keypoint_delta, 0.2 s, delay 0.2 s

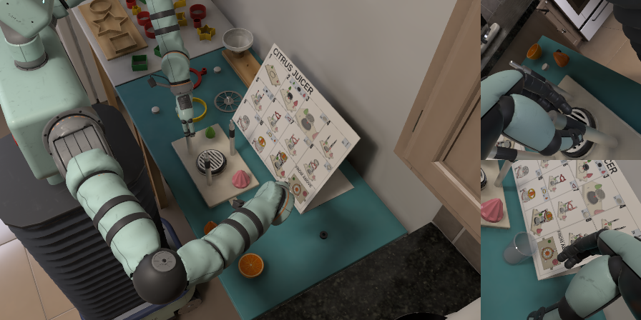R 82 1007 594, -1 100 0, 35 0 94, 65, tips 12 0 104, 17 78 106, 4 78 105. L -165 1066 891, -1 100 0, -34 0 94, 19, tips 13 -23 104, 18 -55 105, 4 -55 105. Base. Camera 1999, -1 81 59, 100 1 0

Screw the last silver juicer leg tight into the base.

R500500499502500505499501496t500500500m500501501 L501500500483500477519500522t500500500i500501500m500501500 B500500500
